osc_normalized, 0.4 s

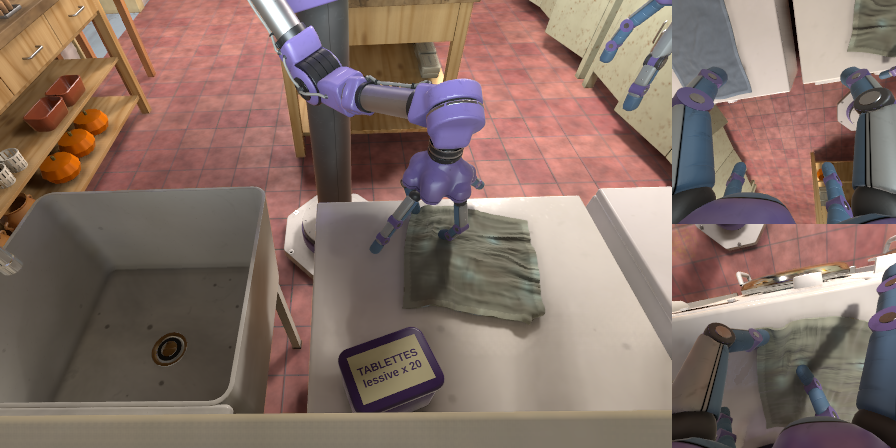R 653 -149 21, 0 0 -100, 100 3 0, 64, tips 0 -41 179, 146 0 158, 0 42 179, -146 0 157. L 789 221 289, 10 10 -99, 2 -99 -10, 195, tips 0 110 179, 110 0 179, 0 -110 179, -110 0 179. Camera 994 -575 643, -55 32 -77, 54 84 -4

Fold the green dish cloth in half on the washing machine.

[0.000, -0.004, -0.026, 0.000, 0.000, 0.000, 0.44, 0.000, 0.029, -0.001, 0.000, 0.000, 0.000, 0.000, -0.034, -0.001, 0.000, 0.000, 0.000, 0.000, 0.000, 0.000, 0.000, 0.000, 0.000, -1.00, 0.000, 0.000, 0.000, 0.000, 0.000, 0.000, 0.000, 0.000, 0.000, 0.000, 0.000, 0.000]
